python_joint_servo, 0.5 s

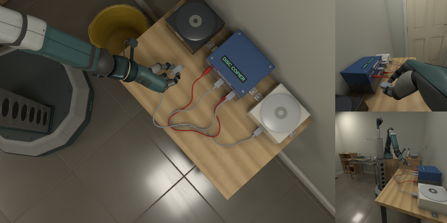R joints 92 37 109 -25 63, 69 -664 121, 51 -57 -65, -74 -67 0, 4, tips 16 34 124, 15 62 125, 7 45 63. Torso joints 587. Base. Camera -175 -670 1373, 10 1 -100, 13 -99 1
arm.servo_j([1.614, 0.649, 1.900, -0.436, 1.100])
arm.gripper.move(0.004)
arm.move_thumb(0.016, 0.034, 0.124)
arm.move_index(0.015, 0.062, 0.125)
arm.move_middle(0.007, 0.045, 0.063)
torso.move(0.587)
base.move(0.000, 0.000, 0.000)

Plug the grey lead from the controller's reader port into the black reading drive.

arm.servo_j([1.612, 0.649, 1.900, -0.436, 1.101])
arm.gripper.move(0.000)
arm.move_thumb(0.017, 0.044, 0.122)
arm.move_index(0.017, 0.052, 0.122)
base.move(0.034, -0.001, -0.036)
